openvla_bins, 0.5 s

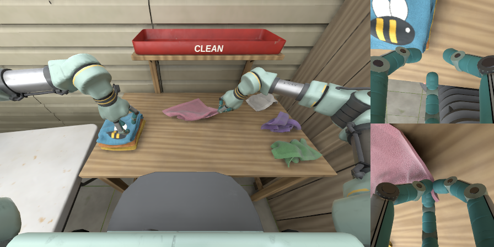R 195 -74 673, -27 36 90, 34 90 -26, 0, tips 0 -7 143, 6 5 142, -8 -2 142. L -237 6 505, 0 53 85, 77 -54 34, 33, tips 0 25 146, 21 -12 147, -21 -12 147. Base. Head 0 48. Camera 540, 0 -67 -75

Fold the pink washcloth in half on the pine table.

139 145 79 129 104 63 55 128 128 128 128 127 127 129 128 127 128 128 128 128 128 128 60 128 128 128 128 128 128 128 128 128 128 128 128 128 128
